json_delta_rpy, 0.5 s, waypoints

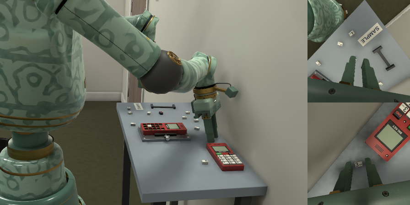R 524 -45 797, 22 -16 -96, -58 -81 1, 27. L 353 224 881, 0 -1 -100, 82 57 -1, 15. Base. Camera 160 -924 1196, 19 93 -31, 98 -18 6

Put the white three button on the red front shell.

{"right": {"position": {"x": 0.1, "y": 0.0, "z": 0.1}, "grip": 0.12}, "left": {"position": {"x": -0.4, "y": 0.2, "z": 0.1}, "rotation": {"roll": 0.3, "pitch": -0.1, "yaw": -0.6}}, "base": {"forward": -0.4, "left": 0.1, "turn_left": 0.0}}
